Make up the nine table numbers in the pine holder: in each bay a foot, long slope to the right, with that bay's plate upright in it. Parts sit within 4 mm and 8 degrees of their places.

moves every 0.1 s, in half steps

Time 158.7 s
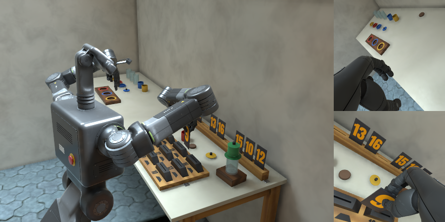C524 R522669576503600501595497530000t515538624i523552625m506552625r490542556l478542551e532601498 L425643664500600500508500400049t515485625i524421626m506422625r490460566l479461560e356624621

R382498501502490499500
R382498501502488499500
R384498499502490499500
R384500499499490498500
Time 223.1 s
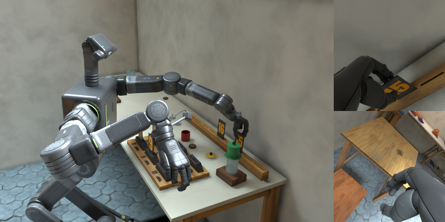C524 R508642434500600500550500414022t515528624i523565625m507566626r490540566l478539559e424618432 L591683583500600500409500458015t515468625i524439626m507438625r490460566l479461560e506624622

Lt500495500i500506500m500505500
Lt500495500i500506500m500505500
Lt500495500i500507500m500505500
L497498503t500495500i500506500m500506500
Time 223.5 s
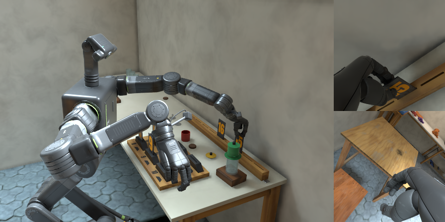C524 R508642434500600500550500414022t515528624i523565625m507566626r490540566l478539559e424618432 L591683583500600500409500458002t515462625i524446626m507444626r490460566l479461560e506624622

Lt500495500m500506500
L497488503t500496498i499503498m500501499l500500499
L497472503t501492497i498505498m499501498r500500497l500500498
L493452504t501490496m499502498l501500497
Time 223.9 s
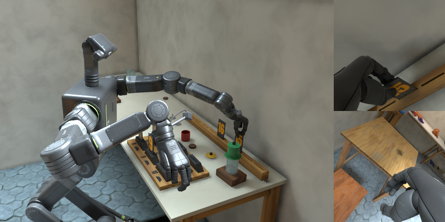C524 R508642435500600500550500414022t515528624i523565625m507566626r490540566l478539559e424618432 L591681583500600500409500458000t515462625i524447626m506446625r490460565l478461559e506623622

L478436505i499506498m499504498r500500497e496452520
L450438509502500499500r500500497l501499497e492446549
L418454515r500500497e487446574
L395476519502500499500e482456587
